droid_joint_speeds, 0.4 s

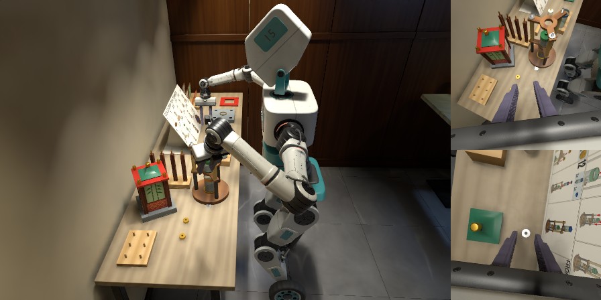R joints 87 66 -108 58 -67 75 -103, 474 -526 62, 0 22 -98, 100 0 0, 40. L joints 111 91 -75 112 -59 97 -28, 361 349 368, 25 -43 -87, -86 -50 0, 36. Torso joints 339. Base. Camera 215 1249 1060, 7 -83 -56, -100 -6 -3

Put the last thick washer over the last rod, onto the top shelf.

[-0.06, -0.03, 0.00, -0.04, 0.02, -0.04, -0.03, 0.69, 0.00, 0.00, 0.00, 0.00, 0.00, 0.00, 0.00, 0.72, 0.000, 0.000, 0.000, 0.000]
